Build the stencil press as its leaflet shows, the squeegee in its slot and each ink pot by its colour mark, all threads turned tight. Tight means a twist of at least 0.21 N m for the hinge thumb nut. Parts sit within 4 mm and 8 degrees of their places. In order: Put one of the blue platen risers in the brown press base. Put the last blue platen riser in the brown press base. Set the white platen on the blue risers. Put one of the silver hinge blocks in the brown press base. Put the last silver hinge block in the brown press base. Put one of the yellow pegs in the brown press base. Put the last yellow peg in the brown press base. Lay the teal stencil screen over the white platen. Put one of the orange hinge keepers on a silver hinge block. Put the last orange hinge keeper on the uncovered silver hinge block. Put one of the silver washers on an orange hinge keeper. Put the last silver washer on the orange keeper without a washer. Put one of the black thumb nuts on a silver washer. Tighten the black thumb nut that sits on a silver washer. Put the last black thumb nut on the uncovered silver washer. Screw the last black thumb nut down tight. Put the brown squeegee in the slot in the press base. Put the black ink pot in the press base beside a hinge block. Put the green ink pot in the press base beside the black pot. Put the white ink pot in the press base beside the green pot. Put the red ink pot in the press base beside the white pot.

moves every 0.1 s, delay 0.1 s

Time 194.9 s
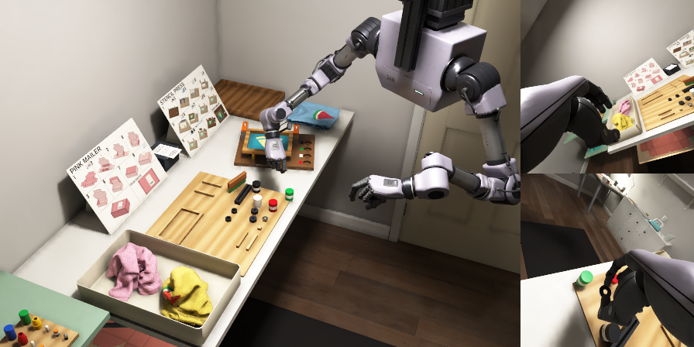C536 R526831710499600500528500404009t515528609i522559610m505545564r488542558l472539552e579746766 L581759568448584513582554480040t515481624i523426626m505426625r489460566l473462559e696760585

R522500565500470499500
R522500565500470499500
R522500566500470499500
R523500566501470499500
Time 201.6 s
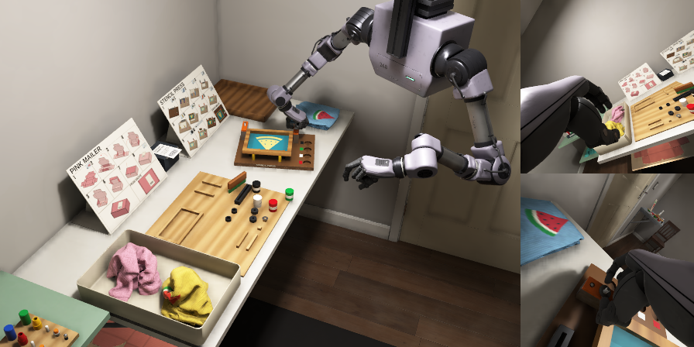C536 R550843808501600507599500490017t515523609i523565610m505544566r488541559l473539554e580737800 L580759593448584512582554480040t515481624i523426626m505426625r489460566l473462559e694761611

Rm500500505r500499504l500499503
Rm500500503l500499502
Rt500501500r500500502
Rm500500501l500500501
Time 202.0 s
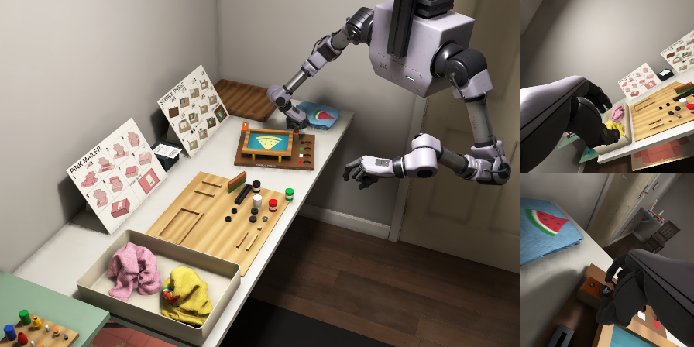C536 R550843808501600507599500490016t516524609i523567610m505543573r489540565l473538558e580737800 L580759593448584512582554480040t515481624i523426626m505426625r489460566l473462559e694761611

hold
R500492500
R499480500500502500500
R495477487500506500500t500498500i500503500
R490486465499512500500
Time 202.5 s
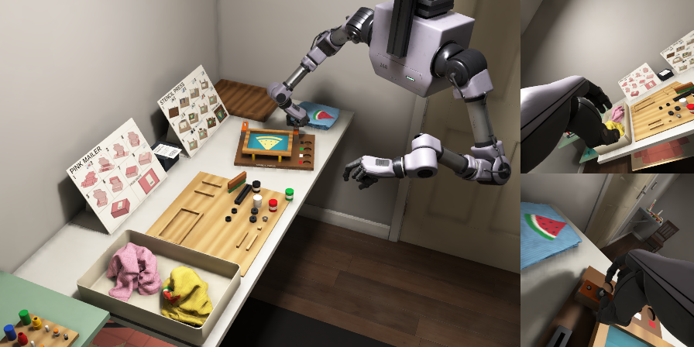C536 R550840808501600507599500489015t516525609i523567610m505543574r489540566l473538559e579733803 L580759593448584512582554480040t515481624i523426626m505426625r489460566l473462559e694760610

R486497446499517499500
R483501438499519499500
R482503435499520500500
R483504436499520501500
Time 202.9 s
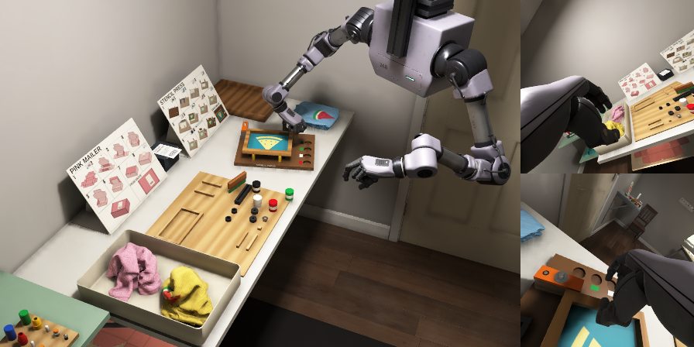C536 R544836785503600506594499465019t516523609i523570610m505543574r489540566l473538559e576733802 L580759593448584512582554480040t515481624i523426626m505426625r489460566l473462559e694761611

R482504436499520501500
R481504434498520501500
R482504435498520501500
R483504436499520501500
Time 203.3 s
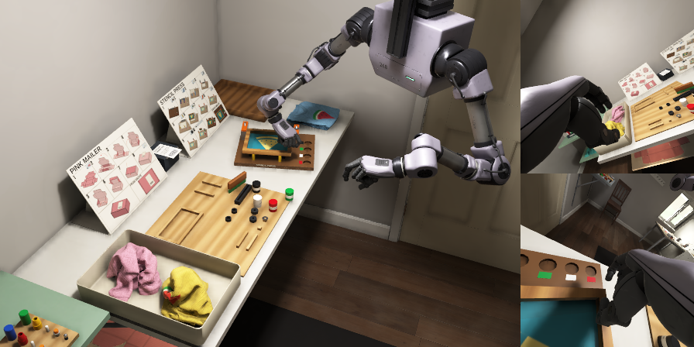C536 R537838759503600503580500440019t516523609i523570610m505543574r489540566l473538559e576744793 L580759593448584512582554480040t515481624i523426626m505426625r489460566l473462559e694761611

R482504435499521501500
R482503435499520501500
R482503435499520501500
R482504436499520501500
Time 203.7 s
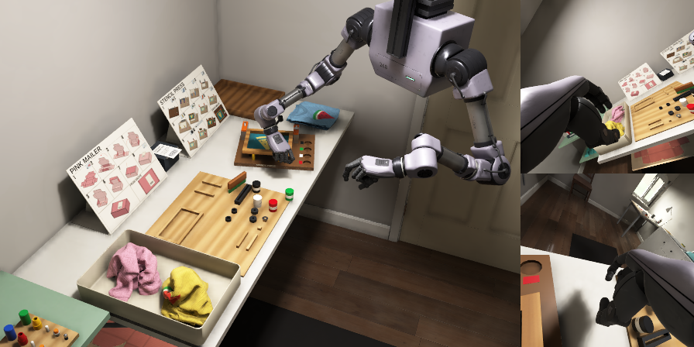C536 R530840732503600502559500419019t516523609i523570610m505543574r489540566l473538559e577756779 L580759593448584512582554480040t515481624i523426626m505426625r489460566l473462559e694761611

R482504435499520501500
R482503434499520501500
R482503434500520501500
R483504436500520502500
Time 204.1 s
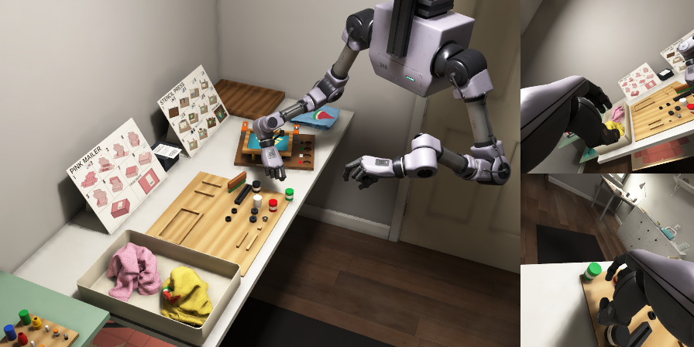C536 R523841708503600500537499407019t516523609i523570610m505543574r489540566l473538559e578765760 L580759593448584512582554480040t515481624i523426626m505426625r489460566l473462559e694761611

R482504434500520502500
R483504436500520502500
R483503438500519502500
R485503443500518502500
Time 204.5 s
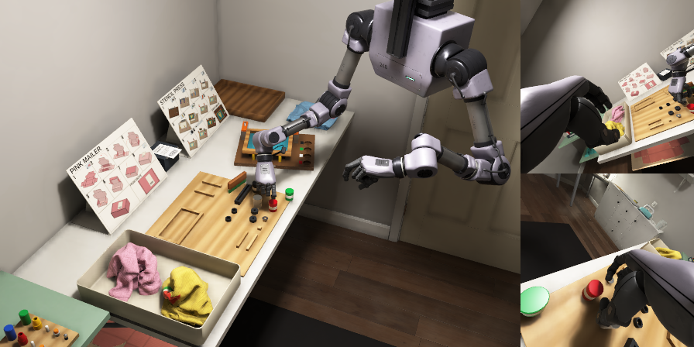C536 R515843678502600500505499400019t516523609i523570610m505543574r489540566l473538559e579770738 L580759593448584512582554480040t515481624i523426626m505426625r489460566l473462559e694761611

R488507456500514501500
R493513472500510501500
R497513488501506501500
R500508497
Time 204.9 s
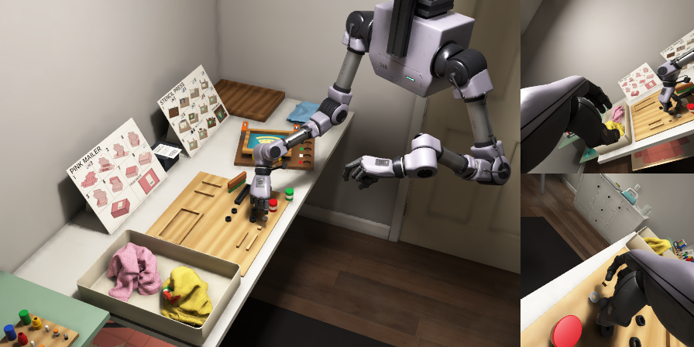C536 R511845662501600499488499401019t516523609i523570610m505543574r489540566l473538559e578769721 L580759593448584512582554480040t515481624i523426626m505426625r489460566l473462559e694761611

R499502500500500501500
hold
hold
R500505501
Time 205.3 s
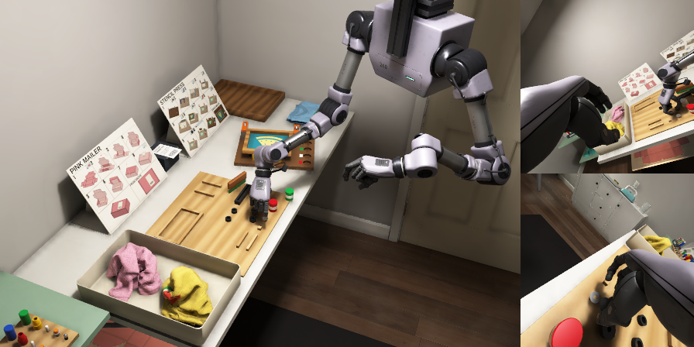C536 R511847661500600500486500401019t516523609i523570610m505543574r489540566l473538559e577768719 L580759593448584512582554480040t515481624i523426626m505426625r489460566l473462559e694761611

R500512501
R500518501
R500520500
R500518500
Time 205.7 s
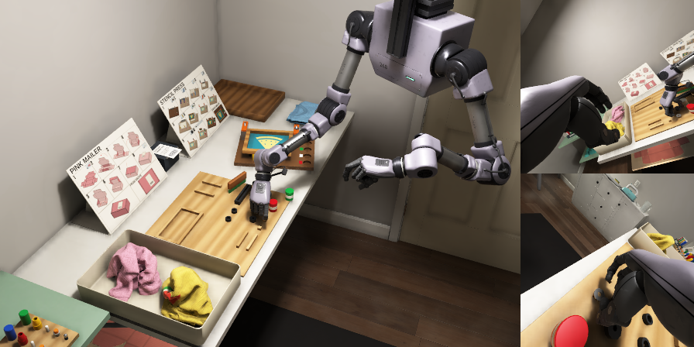C536 R511853661500600500486500401019t516523609i523570610m505543574r489540566l473538559e575768718 L580759593448584512582554480040t515481624i523426626m505426625r489460566l473462559e694761611

R500514500
R500509500
hold
hold
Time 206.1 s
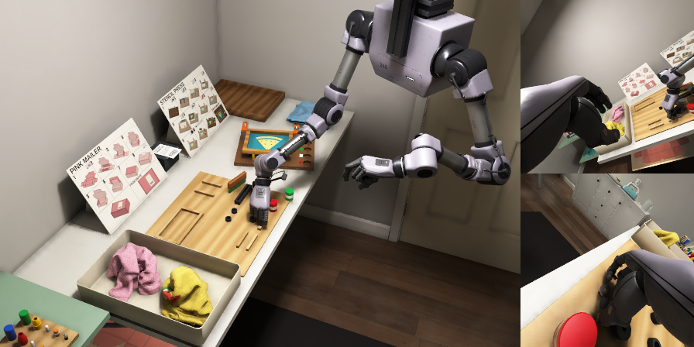C536 R511858661500600500486500401019t516523609i523570610m505543574r489540566l473538559e572766716 L580759593448584512582554480040t515481624i523426626m505426625r489460566l473462559e694761611

Rt500501500i500499500
Rt500504500i500496500
Rt500505500i500495500
Ri500495500
Ri500495500
Ri500495500
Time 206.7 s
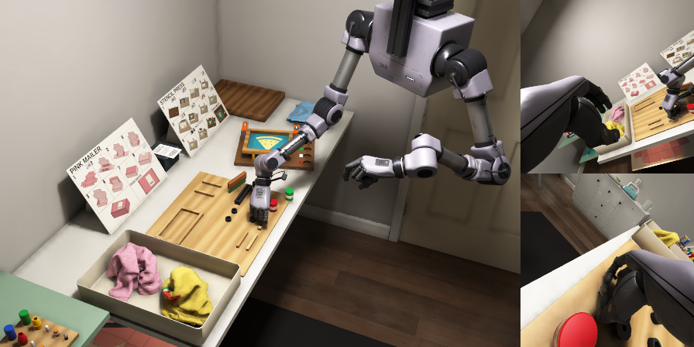C536 R511858661500600500486500401012t516527609i523565610m505543574r489540566l473538559e572766716 L580759593448584512582554480040t515481624i523426626m505426625r489460566l473462559e694761611

Rt500501500i500495500
Rt500503500i500494500
Rt500504500i500497500
Rt500501499i500498498
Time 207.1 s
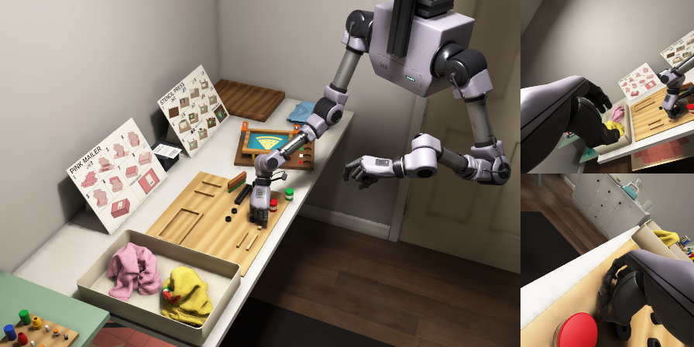C536 R511858661500600500486500401008t516529609i522560610m505543574r489540566l473538559e572766716 L580759593448584512582554480040t515481624i523426626m505426625r489460566l473462559e694761611

Rt501504498i500496497m500500497r500500497l500500498
hold
Rt501505498i500495498m500500497r500500497l500500497
Rm500500497r500500497
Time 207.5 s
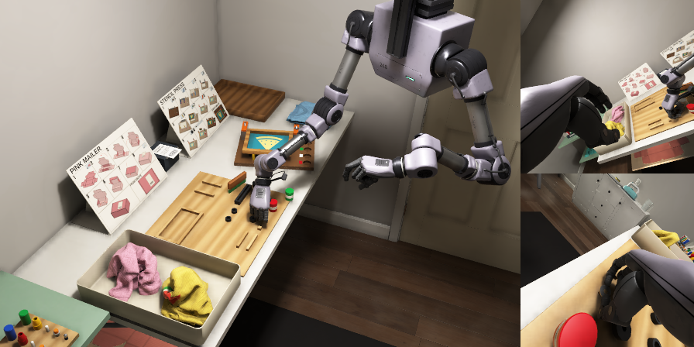C536 R511858661500600500486500401008t515529609i522560610m505544573r489540564l473538558e572766716 L580759593448584512582554480040t515481624i523426626m505426625r489460566l473462559e694761611

hold
Rm500500497r500500497l500500498
R500494500500501500500
R500483501500502500500m500500497r500501498l500500498
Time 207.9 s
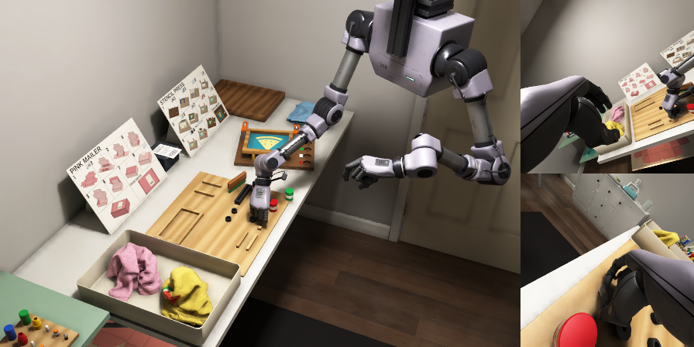C536 R511858661500600500486500401008t515529609i522560610m505544569r489540560l473538556e572766716 L580759593448584512582554480040t515481624i523426626m505426625r489460566l473462559e694761611

R499471509500508500500
R497464522500515500500m500501498r500501499l500501498
R495469542500521500500
R492482559500524500500
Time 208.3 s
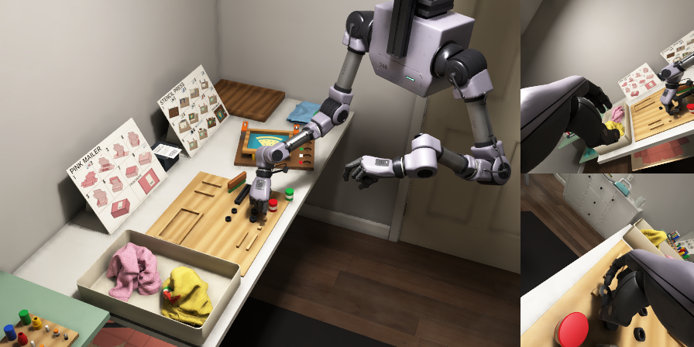C536 R510847665500600500475500403008t515529609i522560610m505544566r488541558l473538554e580770723 L580759593448584513582554480040t515481624i523426626m505426625r489460566l473462559e694760610

R490492570500526500500
R489496573500527500500
R490497572500527500500
R490497571500526500500
